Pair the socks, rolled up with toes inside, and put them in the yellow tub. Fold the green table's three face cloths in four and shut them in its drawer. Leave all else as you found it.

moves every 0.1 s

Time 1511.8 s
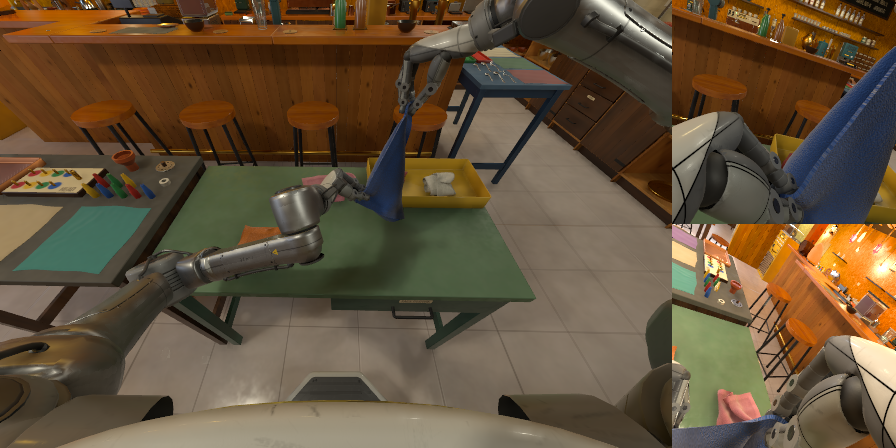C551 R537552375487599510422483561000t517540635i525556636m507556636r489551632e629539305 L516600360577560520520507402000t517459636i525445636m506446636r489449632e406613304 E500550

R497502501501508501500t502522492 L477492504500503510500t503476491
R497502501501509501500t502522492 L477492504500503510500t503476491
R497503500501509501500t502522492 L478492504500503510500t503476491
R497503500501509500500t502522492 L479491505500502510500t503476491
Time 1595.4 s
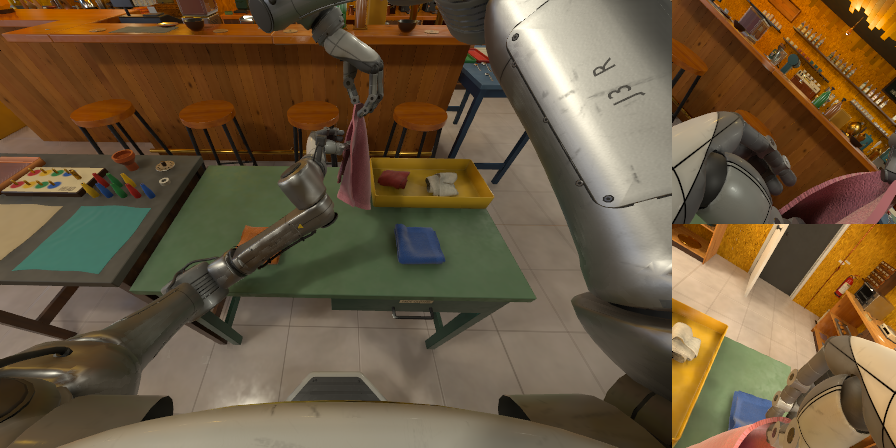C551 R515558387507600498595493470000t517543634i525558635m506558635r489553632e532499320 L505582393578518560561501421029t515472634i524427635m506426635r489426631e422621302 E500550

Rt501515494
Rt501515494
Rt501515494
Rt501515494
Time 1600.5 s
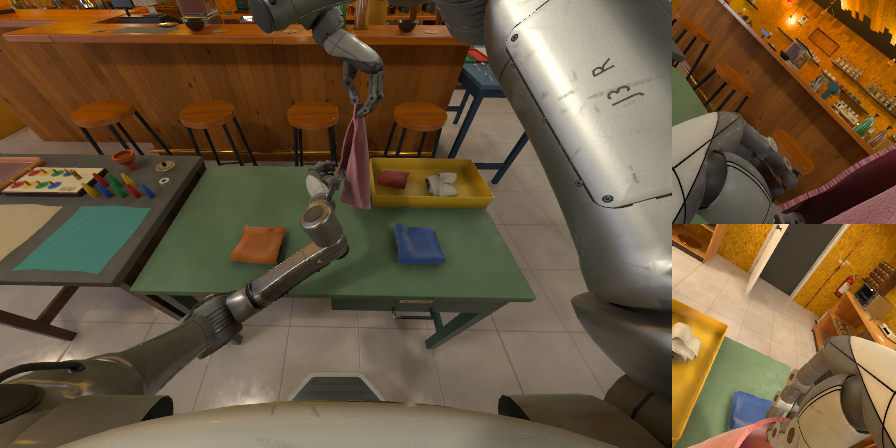C551 R515558387507600498595493470000t517543634i525558635m506558635r489553632e532499321 L500603388559518579580500440020t516467634i525430635m506431635r489431631e430634287 E500550

Rt501515494 L502499498500497500500t501497500i500504500m500505500r500504500
Rt501515494 L501499499500497500500t501497500i500504500m500504500r500504500
Rt501515494 L501499498500497500500t501497500i500504500m500505500r500504500
Rt501515494 Lt500497500i500504500m500504500r500504500
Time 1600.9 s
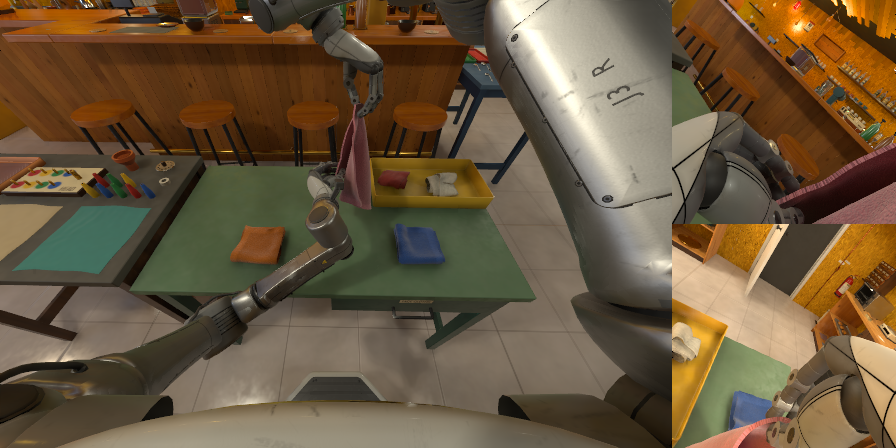C551 R515558387507600498595493470000t517543634i525558635m506558635r489553632e532499321 L501603388555517581583500444011t516463634i525436635m506437635r489436631e433634286 E500550

Rt501515494 L501500498501498500500t500497500i500504500m500505500r500504500
Rt501515494 L501500499501497500500t500497500i500505500m500505500r500505500
Rt501515494 L502500499500497500500t501497500i500505500m500505500r500505500
Rt501515494 Lt501497500i500505500m500505500r500505500
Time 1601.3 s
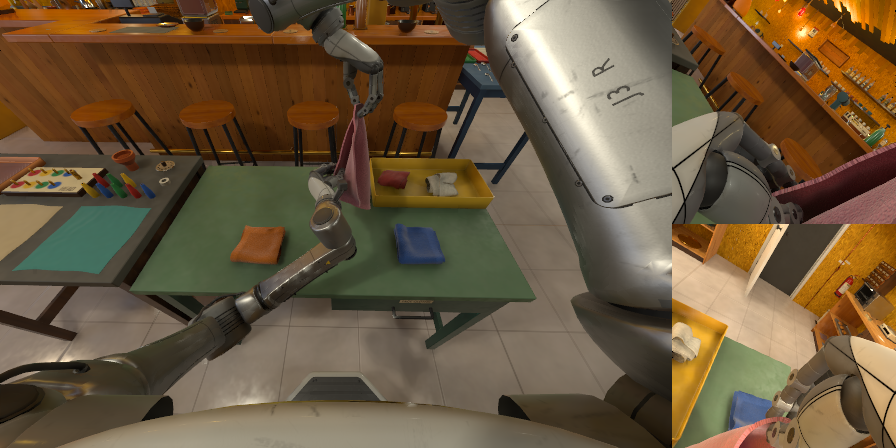C551 R515558387507600498595493470000t517543634i525558635m506558635r489553632e532499321 L501603388553517583585500447002t517460634i525441635m506443636r489442631e435634286 E500550

Rt501515494 Lt501496501i500505500m500505500r500505500
Rt501515494 Li500505500m500506500r500505500
Rt501515494 Lt501494500i500506499r500504500
Rt501515494 Lt501492499
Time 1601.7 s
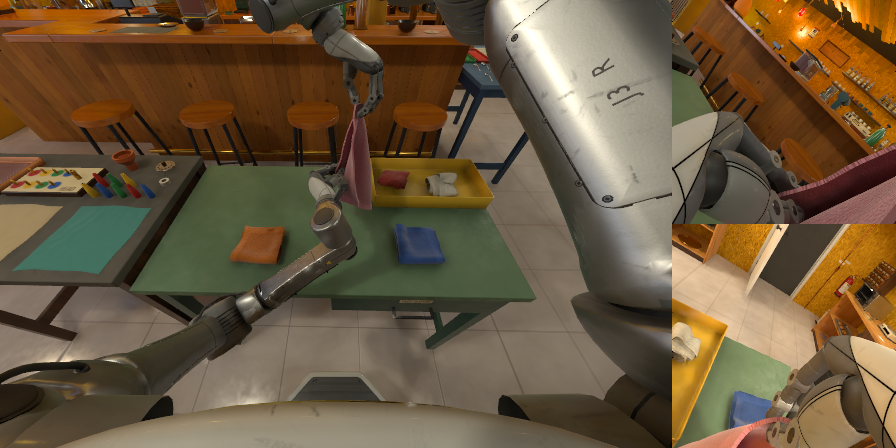C551 R515558387507600498595493470000t517543634i525558635m506558635r489553632e532499321 L501603388553517583585500447000t516461636i526445636m507445638r489448632e435634286 E500550

Rt501515494 Lt502487496i498506498m500506497
Rt501515494 Lt503480493i497510496m499508495
Rt501515494 Lt503475491i496513495m499510495
Rt501515494 Lt503476491
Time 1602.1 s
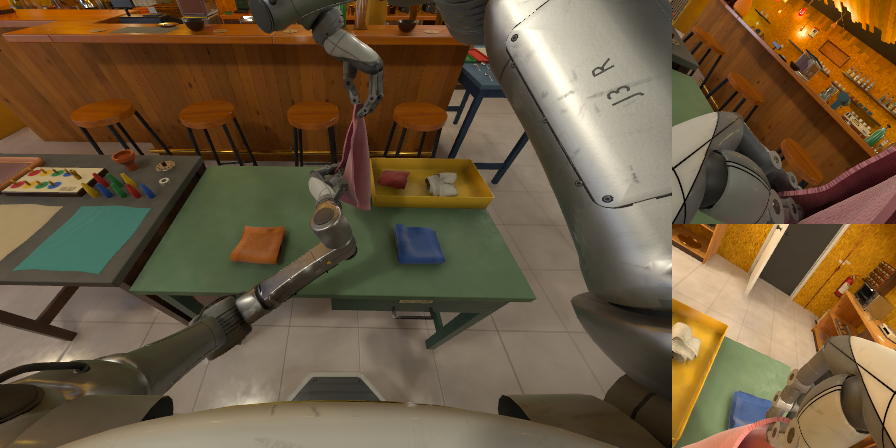C551 R515558387507600498595493470000t517543634i525558635m506558635r489553632e532499321 L501603388553517583585500447000t517460636i525446636m507445637r489448632e435634286 E500550

Rt501515494 Lt503476491
Rt501515494 Lt503476491
Rt501515494 Lt503476491
Rt501515494 Lt503476491
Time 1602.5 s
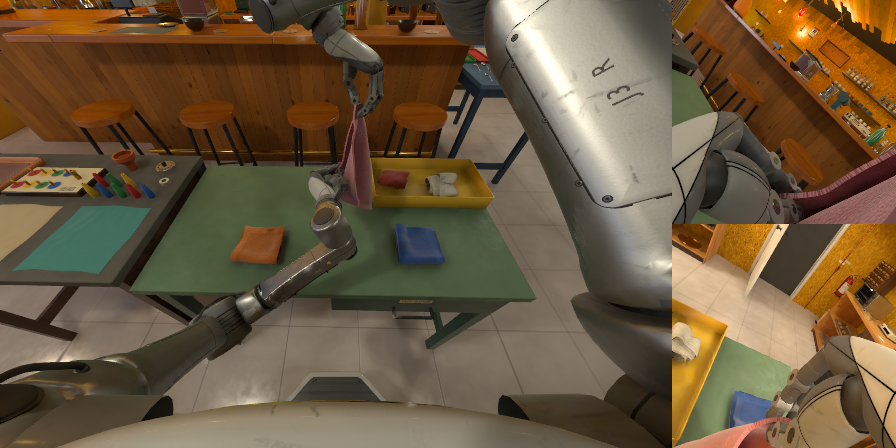C551 R515558387507600498595493470000t517543634i525558635m506558635r489553632e532499321 L501603388553517583585500447000t517460636i525446636m507445637r489448632e435634286 E500550

Rt501515494 Lt503476491
Rt501515494 Lt503476491
Rt501515494 Lt503476491
Rt501515494 Lt503476491
Rt501515494 Lt503476491
Rt501515494 Lt503476491
Rt501515494 Lt503476491
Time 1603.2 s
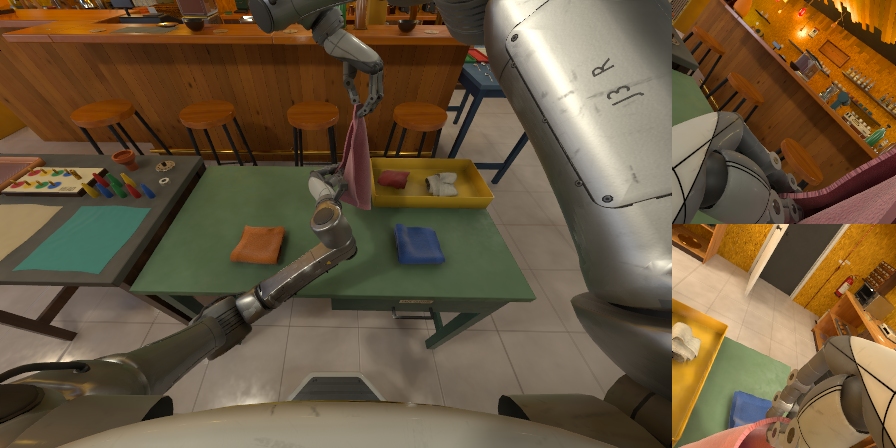C551 R515558387507600498595493470000t517543634i525558635m506558635r489553632e532499321 L501603388553517583585500447000t517460636i525446636m507445637r489448632e435634286 E500550

R501499498501497500500t501515494 L500498498500501501500t503476491
R501499498501495500500t501515494 L499498498499501501500t503476491
R502498498501493501500t501515494 L499498498499501501500t503476491
R502499498501490500500t501515494 L499498498498502501500t503476491
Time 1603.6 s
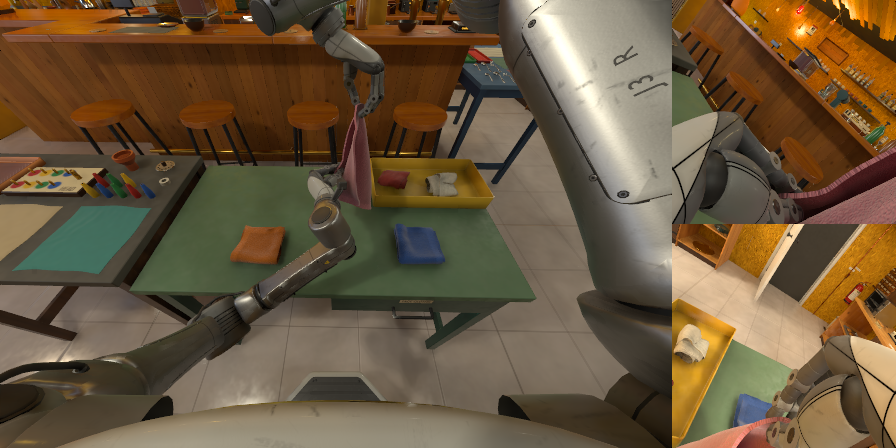C551 R515558387506600499597494477000t517543634i525558635m506558634r489553632e534497320 L500603388554519582584501445000t517460636i525446636m507445637r489448632e435634286 E500550

R503499497502488500500t501515494 L498497498498503502500t503476491
R503499497502487500500t501515494 L497497498498503502500t503476491
R503498497502487500500t501515494e509487493 L497497498498503502500t503476491
R503498497502487500500t501515494 L497496498498503502500t503476491
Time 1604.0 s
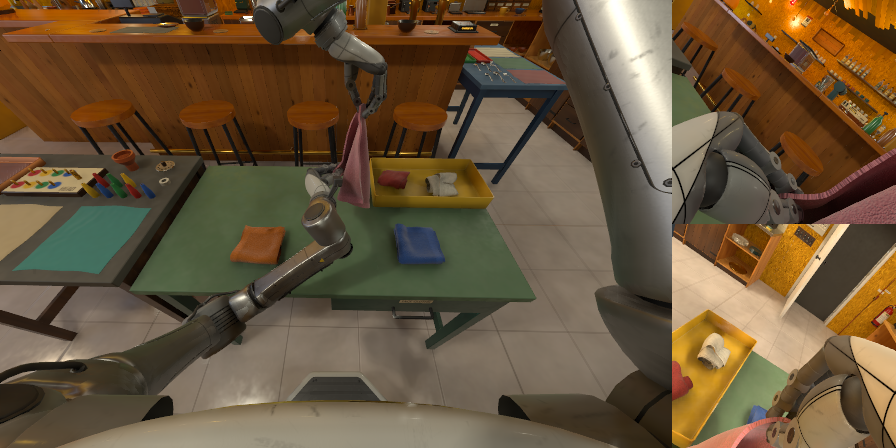C551 R516558387507600503600493495000t517543634i525558635m506558634r489553632e538490317 L499602387557523579581501442000t517460636i525446636m507446637r489448632e432634287 E500550

R503499497502487500500t501515494i498489496 L497496498498502502500t503476491
R504499497502487500500t501515494 L497496498498502502500t503476491
R504499497502487500500t501515494 L497496499498503502500t503476491
R504499497502487501500t501515495 L497495499498503502500t503476491
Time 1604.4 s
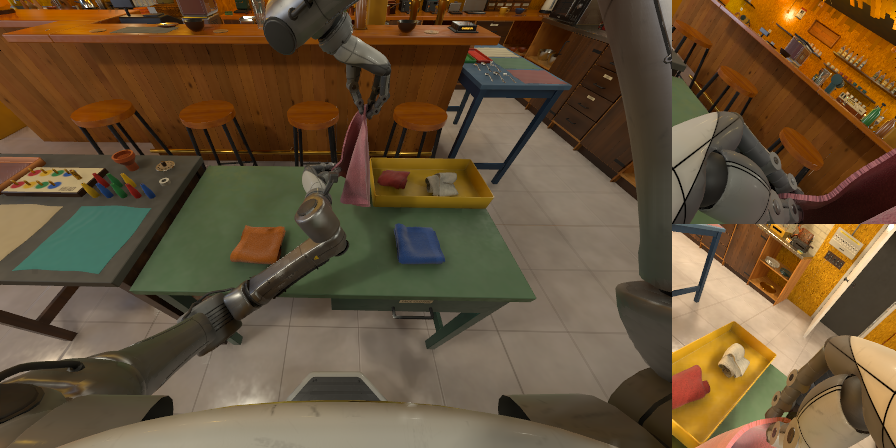C551 R517558387506600507599493514000t517543634i525557636m506557634r489553632e543485314 L498601387559527576579501439000t517460636i525446636m507446637r489448632e429633288 E500550

R503499497502487501500t501515495 L496495498498503502500t503476491
R503499497502488500500t501515494 L496495498498503502500t503476491
R504499497502488500500t501515494m500497499r500499500 L496495498498503502500t503476491e490495506
R504499497502487500500t501515494 L495496498498502502500t503476491e490495506
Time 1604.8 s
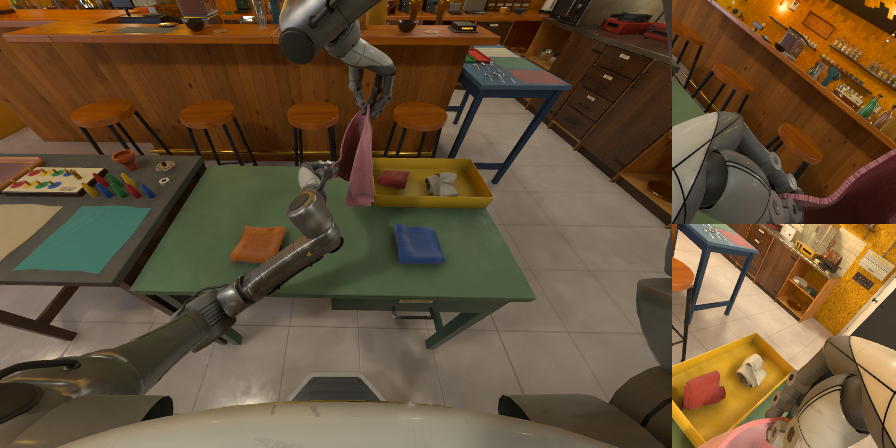C551 R518558386504599510595493531000t517544634i526558636m506557634r489552632e550481312 L496600387561531573576502435000t517460636i525446636m507446637r489448632e426631290 E500550

R504499497502487500500t501515494 L495496498498502502500t503476491
R504499497502487500500t501515494 L496495498498503503500t503476491
R504499497502487501500t501515494e516494495 L496494498497504504500t503476491
R505499497503487501500t501515494 L495493498497505506500t503476491
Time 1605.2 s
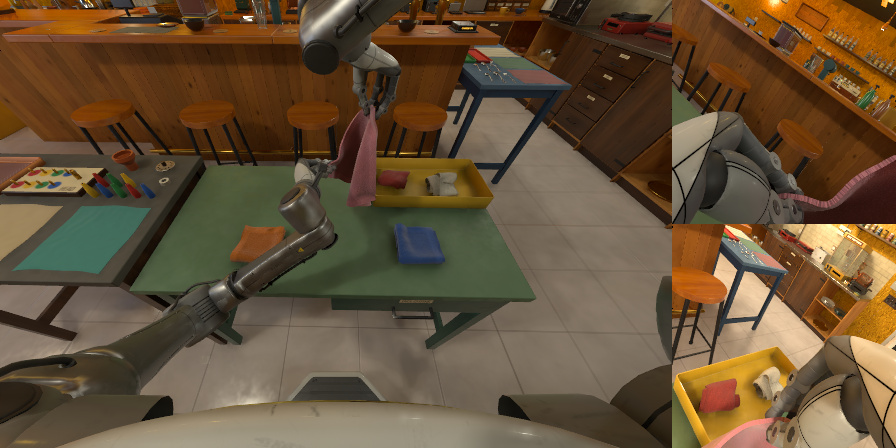C551 R519558386502599514587492549000t517544634i526558636m506557634r489552632e557478309 L494598386563536569573503432000t517460636i525446636m507446637r489448632e422629292 E500550

R505500497503487501500t501515494 L494493498496507507500t503476491
R505502497503487501500t501515494 L494493498496507507500t503475491
R506503497502488502500t501515494 L494492499496507508500t503475491
R506504497502488502500t501515494 L494492499496507508500t503475491
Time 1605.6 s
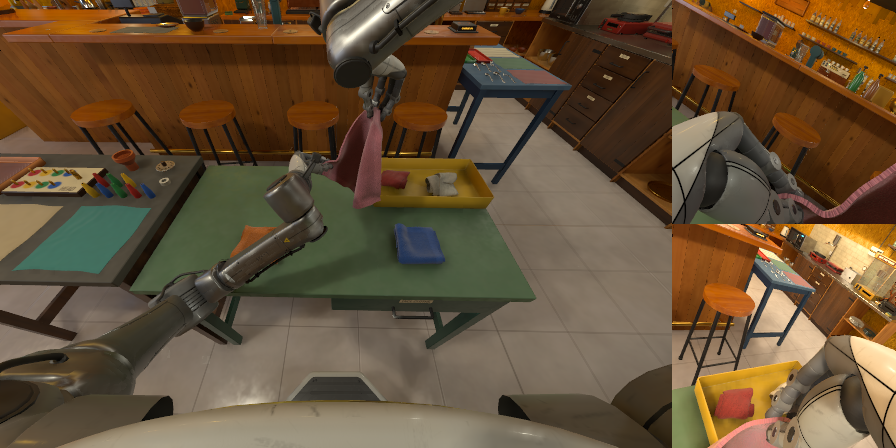C551 R521559385497598517577491563000t517544634i526558636m506557634r489552632e565476307 L492596386565547560565506425000t517460636i525446636m507446637r489448632e416625296 E500550

R506504497502487501500t501515494 L493491499496507508500t503476491
R506504496503487501500t501515494 L493491499496507508500t503476491
R506504496503487502500t501515494 L493491498496507508500t503475491e482480514
R506505496503487502500t501515494 L493491498495507508500t503475491
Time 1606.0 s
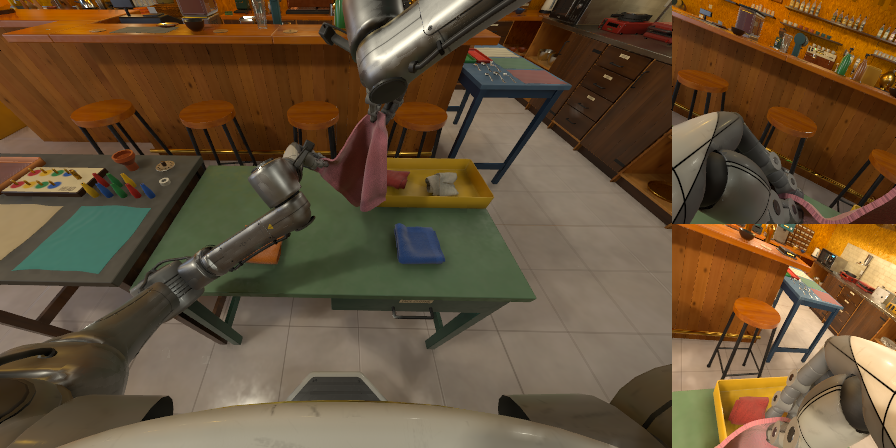C551 R523561384492598520564489576000t517544634i526558636m506557634r489552632e575476305 L489593385565557551557509418000t517460636i525446636m507446637r489448632e409618301 E500550

R506506496502487501500t501515494e521505498 L493490499495507508500t503475491
R506506496502487501500t501515494e520505499 L493490499496507508500t503476491
R505506497502487501500t501515494 L493490499496507508500t503476491
R505506497503488502500t501515494 L493491498496507508500t503475491
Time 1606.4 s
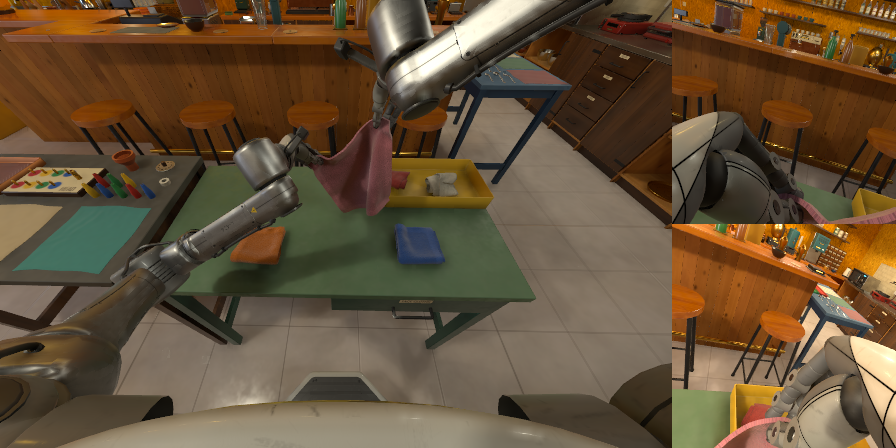C551 R525564383488597521549487586000t517544634i526558636m506556634r489552632e585479304 L486590384562567540547509412000t517460636i525446636m507446637r489448632e403609305 E500550

R505506497503488502500t501515494 L495491499496507508500t503475491
R504506497502489501500t501515494 L495491499497507509500t503475491
R504506498501490501500t501515494e520515503 L495490498498507511500t503476491
R503506498501492501500t501515494e520517504 L495491498499507511500t503476491
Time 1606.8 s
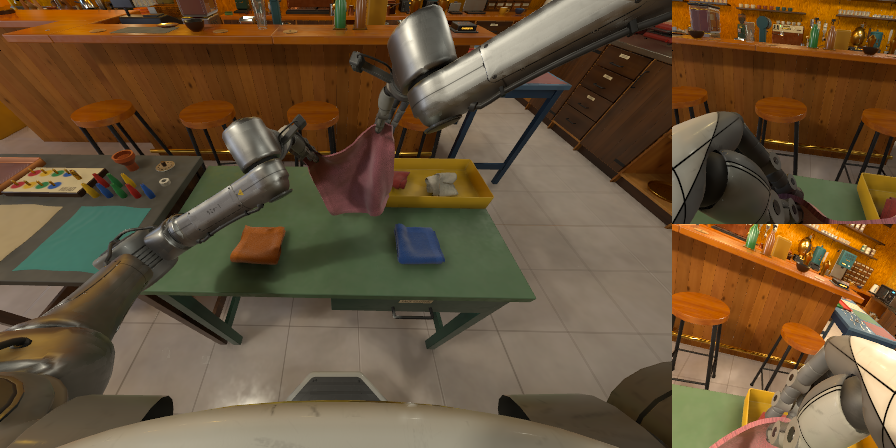C551 R526567383483596521535486593000t517544634i526558636m506556634r489552632e594483304 L483587384556577532537512408000t517460636i525446636m507446637r489448632e398601309 E500550

R503506498501492501500t501515494e521519504 L496491498499507511500t503475491
R503506498501492501500t501515494 L497491498499507511500t503475491
R504506498501492502500t501515494 L496491498499506512500t503476491
R503507498501492502500t501515494 L496491498499506512500t503476491
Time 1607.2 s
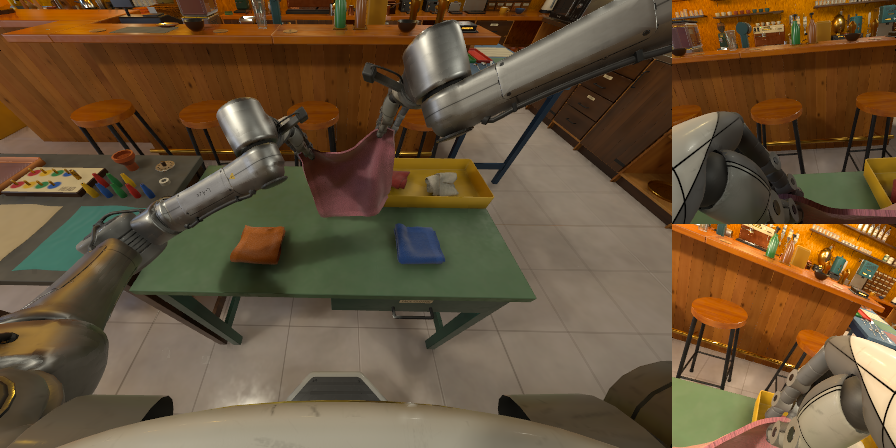C551 R528570382479596521525485596000t517544634i526558636m506556634r489552632e601489304 L481585383545586526526515405000t517460636i525446636m507446637r489448632e395592313 E500550

R503508498501492501500t501515494 L496490498499507511500t503476491
R503508498501492501500t501515494 L497490498499507511500t503476491
R503508498501491501500t501515494 L496491497499507511500t503476491
R502508498501491501500t501515494 L496491498500506511500t503476491
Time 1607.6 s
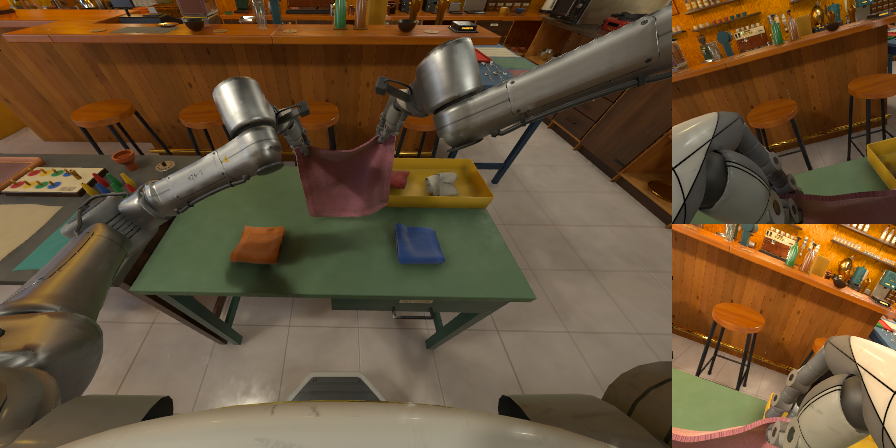C551 R528574382476595519513484598000t517544634i526558636m506556634r489552632e607494304 L479581383533592521514517402000t517460636i525446636m507446637r489448632e394584317 E500550

R502508498501492501500t501515494 L497490498500506512500t503476491e498477508
R502508498501493501500t501515494 L498492498499506511500t503476491
R502507499501494501500t501515494 L497492498499506509500t503476491
R501506499501495501500t501515494 L498494498499505507500t503476491
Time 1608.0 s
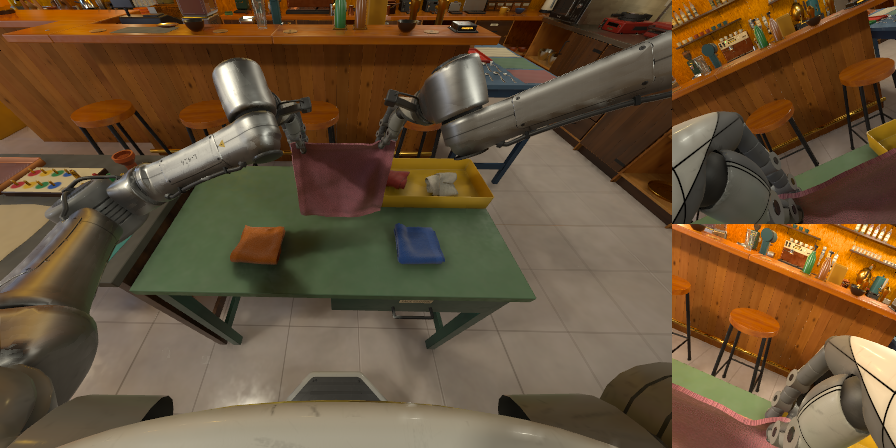C551 R529577382473595518504483598000t517544634i526558636m506556634r489552632e611499304 L478579382521596518503518402000t517460636i525446636m507446637r489448632e393576319 E500550

R501504499500496501500t501515494 L498495498499503505500t503476491
Rt501515494 L499497498500501503500t503476491
R500500499500499500500t501515494 Lt503476491
Rt501515494 Lt503476491
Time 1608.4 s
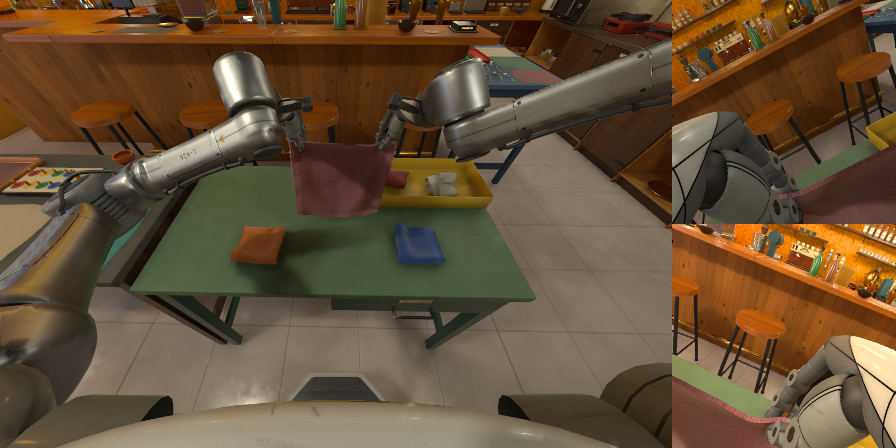C551 R529578382472594517501483598000t517544634i526558636m506556634r489552632e613500304 L477578382517597517500518402000t517460636i525446636m507446637r489448632e393573320 E500550

Rt501515494 Lt503476491
Rt501515494 Lt503476491
Rt501515494 Lt503476491
Rt501515494 Lt503476491
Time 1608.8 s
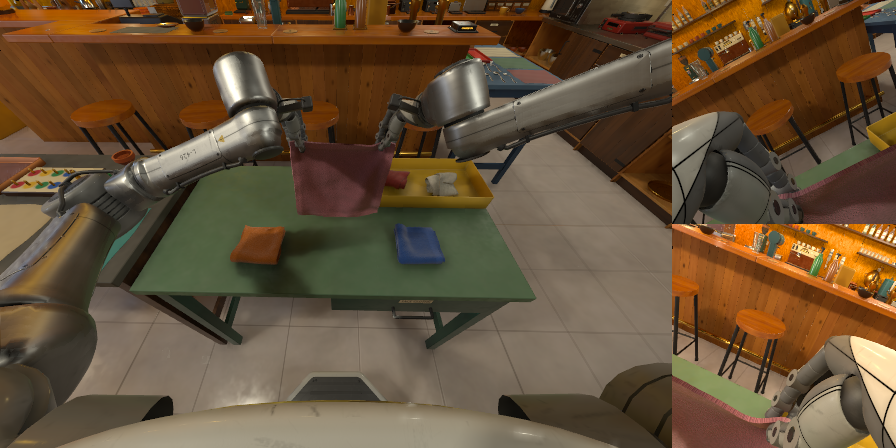C551 R529578382472594517501483598000t517544634i526558636m506556634r489552632e613500304 L477578382517597517500518402000t517460636i525446636m507446637r489448632e393573320 E500550

Rt501515494 L499499499t503476491
Rt501515494 Lt503476491
Rt501515494 Lt503476491
Rt501515494 Lt503476491
Rt501515494 Lt503476491
Rt501515494 Lt503476491
Rt501515494 Lt503476491
Rt501515494 Lt503476491
R499499498t501515494e502508503 Lt503476491
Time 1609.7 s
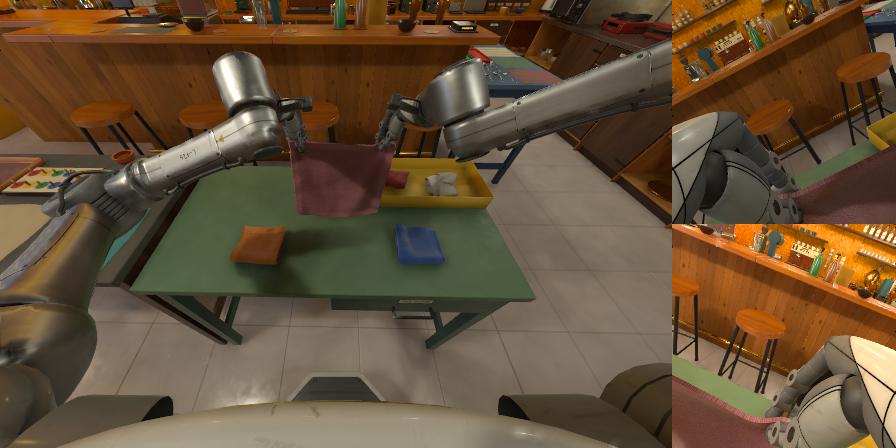C551 R529578382472594517501483598000t517544634i526558636m506556634r489552632e613500304 L477578382517597517500518402000t517460636i525446636m507446637r489448632e393573320 E500550

Rt501515494e510522505 Lt503476491
Rt501515494e516532506 Lt503476491
R501499499t501515494e517538507 L500498499t503476491
Rt501515494e515541507 Lt503476491
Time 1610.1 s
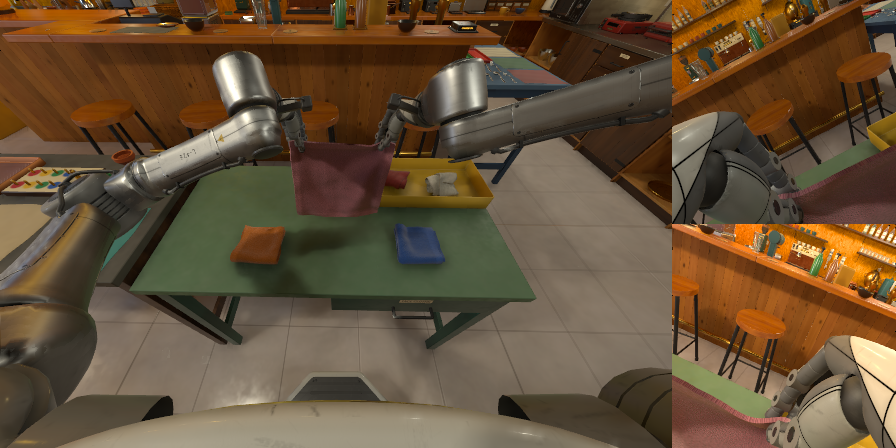C551 R529578382472595517501483599000t517544634i526558636m506556634r489552632e619511306 L477578382517597517500518402000t517460636i525446636m507446637r489448632e393573320 E500550

Rt501515494e513543507 Lt503476491
Rt501515494e510543507 Lt503476491
Rt501515494e508544507 Lt503476491
Rt501515494e505545507 Lt503476491
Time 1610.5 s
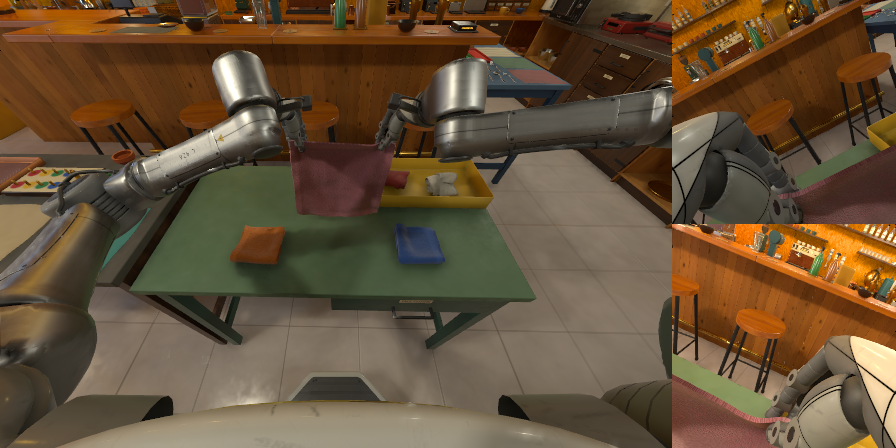C551 R529578382472595517501483599000t517544634i526558636m506556634r489552632e623528308 L477578382517597517500518402000t517460636i525446636m507446637r489448632e393573320 E500550

Rt501515494e502546507 Lt503476491
Rt501515494e500549507 Lt503476491
Rt501515494e496551507 Lt503476491e500500500
Rt501515494e492553507 Lt503476491
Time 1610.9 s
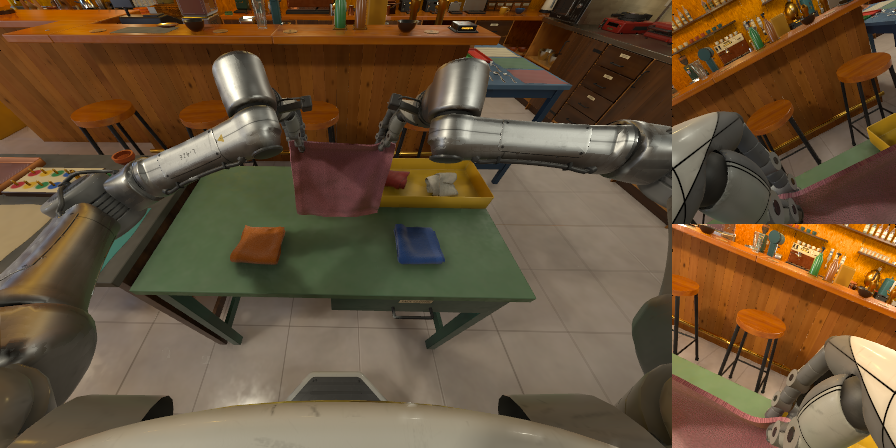C551 R529578382472594517501483599000t517544634i526558636m506556634r489552632e624548310 L477578382517597517500518402000t517460636i525446636m507446637r489448632e393573320 E500550

Rt501515494e486555508 Lt503476491
Rt501515494e482556507 Lt503476491
Rt501515494e478556506 Lt503476491
Rt501515494e482540504 Lt503476491
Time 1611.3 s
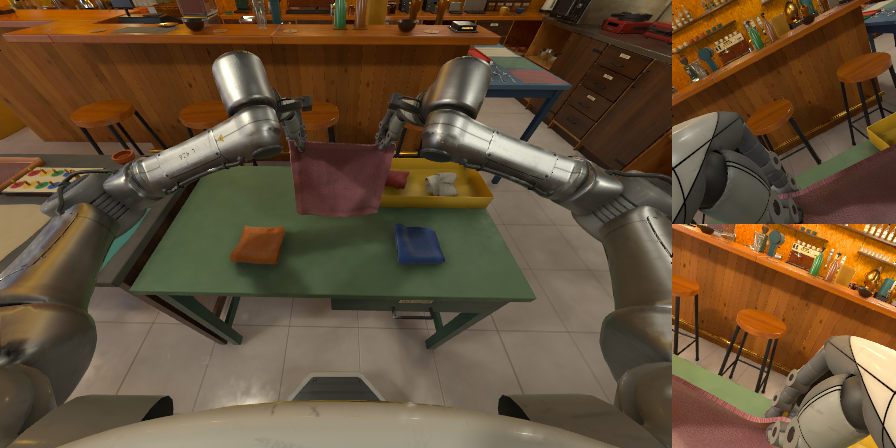C551 R529578382472594517501483599000t517544634i526558636m506556634r489552632e618570312 L477578382517597517500518402000t517460636i525446636m507446637r489448632e393573320 E500550

Rt501515494 Lt503476491
Rt501515494 Lt503476491
Rt501515494 Lt503476491
Rt501515494 Lt503476491
R500499499t501515494 Lt503476491
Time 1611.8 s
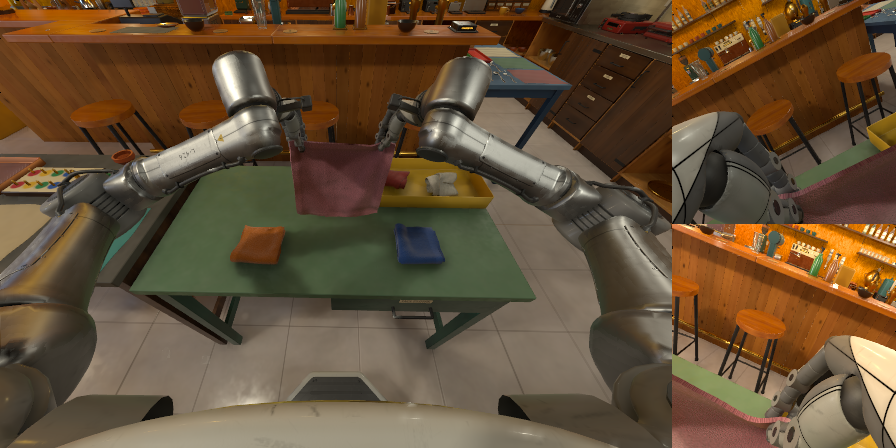C551 R529578382472594517501483598000t517544634i526558636m506556634r489552632e616574313 L477578382517597517500518402000t517460636i525446636m507446637r489448632e393573320 E500550

Rt501515494 Lt503476491
Rt501515494 Lt503476491
Rt501515494 Lt503476491
Rt501515494 Lt503476491
Rt501515494 L499500499t503476491
R499503500502500499500t501515494 L498503499501501501500t503476491
R498507501504500499500t501515494 L497508500503501501500t503476491
R496513500506500498500t501515494 L496513500505500501500t503476491
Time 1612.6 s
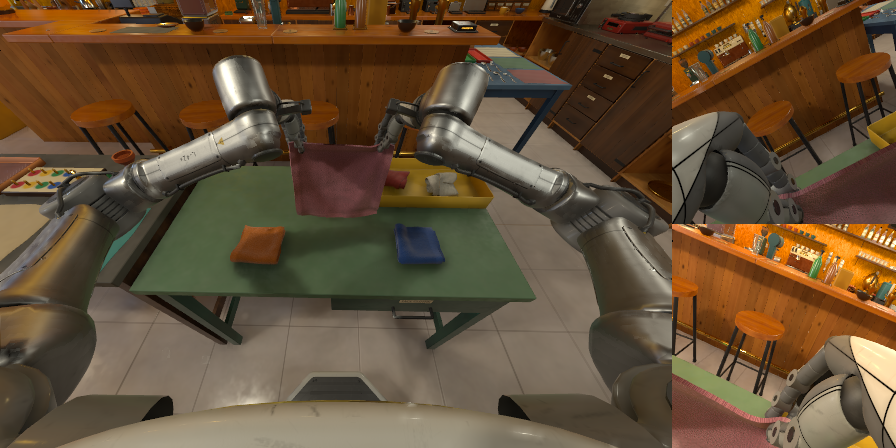C551 R528580382473594519501480598000t517544634i526558636m506556634r489552632e615576313 L477579382517597519499519402000t517460636i525446636m507446637r489448632e392574319 E500550

R496516500507500498500t501515494 L496517500507500500500t503476491
R496519499508500497500t501515494 L497519498509500501500t503476491
R497519496508500498500t501515494 L498520496509500501500t503476491
R499518488507500499500t501515494 L499518488507500500500t503476491
